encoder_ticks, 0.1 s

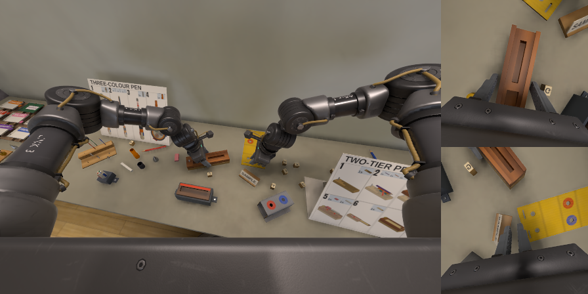R joints 93 30 -114 119 -55 -16 -80, 460 -142 98, 15 23 -96, 96 -28 8, 14. L joints 83 22 -113 98 -43 -8 -96, 506 67 37, 8 -37 -93, -98 -21 0, 68. Torso joints 771. Base. Head 0 54. Camera 124 0 657, 59 0 -81, 0 -100 0
3105,2388,748,3407,1426,1863,1138,14,2995,2298,762,3168,1556,1953,955,68,771,0,0,2048,2049,2662

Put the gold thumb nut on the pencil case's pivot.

3105,2388,748,3408,1426,1863,1138,14,3014,2303,771,3188,1540,1958,973,68,771,0,0,2048,2049,2661
